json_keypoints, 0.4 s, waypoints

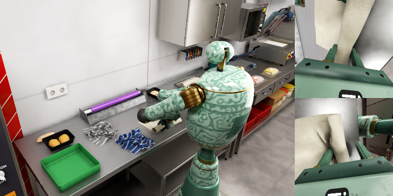R 370 -35 37, -56 1 -83, -83 -2 56, 71. L 369 86 31, 55 0 -83, -83 0 -55, 43. Base. Camera -668 1193 1105, 64 -59 -48, -67 -74 3
{"right": {"points": [437.1, -35.7, 136.7, 407.4, -34.3, 11.8, 332.0, -35.9, 63.1]}, "left": {"points": [303.2, 85.5, 131.6, 343.3, 85.7, 14.2, 395.5, 85.9, 48.7]}, "base": [0.0, 0.0, 0.000]}

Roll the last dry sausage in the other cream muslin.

{"right": {"points": [433.0, -35.2, 145.9, 411.8, -34.5, 18.5, 330.0, -36.1, 68.0]}, "left": {"points": [312.1, 86.4, 136.6, 344.1, 86.2, 17.1, 396.7, 86.5, 46.4]}}
